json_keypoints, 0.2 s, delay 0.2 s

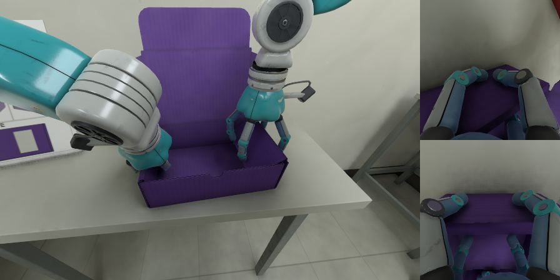R 421 -129 53, -2 1 -100, -75 66 2, 79, tips 0 -46 123, 47 0 123, 0 46 123, -47 0 123. L 427 86 28, 53 9 -84, 57 70 43, 13, tips 0 15 123, 13 0 123, 0 -11 122, -10 0 122. Base. Head -6 38. Camera 161 -8 275, 78 -8 -62, -10 -99 0
{"right": {"points": [422.9, -129.7, 172.9, 458.5, -161.5, 52.1, 383.6, -96.3, 53.7], "thumb": [0.0, -46.5, 122.8], "index": [46.8, 0.0, 123.0], "middle": [0.0, 46.2, 123.5], "ring": [-46.8, 0.0, 122.7]}, "left": {"points": [363.7, 74.4, 129.1, 436.5, 97.2, 35.0, 418.0, 74.2, 20.8], "thumb": [0.0, 15.2, 122.7], "index": [13.3, 0.0, 122.9], "middle": [0.0, -11.0, 122.4], "ring": [-9.8, 0.0, 122.0]}, "base": [0.0, 0.0, 0.000], "head": [-0.103, 0.663]}

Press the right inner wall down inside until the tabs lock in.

{"right": {"points": [422.9, -130.4, 171.4, 457.2, -160.6, 50.8, 385.8, -98.5, 52.1], "thumb": [0.0, -45.7, 122.8], "index": [42.3, 0.0, 123.0], "middle": [0.0, 42.2, 122.5], "ring": [-41.8, 0.0, 122.7]}, "left": {"points": [361.2, 72.0, 118.9, 433.3, 92.3, 24.6, 422.3, 78.0, 15.2], "thumb": [0.0, 0.7, 114.8], "index": [-8.3, 0.0, 110.1], "middle": [0.0, 9.2, 109.5], "ring": [9.7, 0.0, 109.3]}}
